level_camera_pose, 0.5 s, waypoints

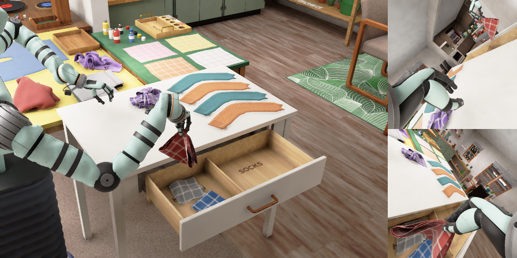R -24 817 1227, 4 100 9, 49 -10 87, 0, tips 12 29 106, 16 41 105, 3 43 106. L -355 886 1559, 42 91 1, -91 42 -4, 23, tips 13 -22 104, 17 -57 106, 3 -57 105. Base. Camera 1853, 1 55 84, 100 -2 0
R494704557504600509549490587000t500500500i500500500m500500500 L411721640542591501409542496023t500500500i500500500m500500500 B500500500

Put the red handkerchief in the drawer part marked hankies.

R518734567513596524547473584000t503524491i500487494m501493496
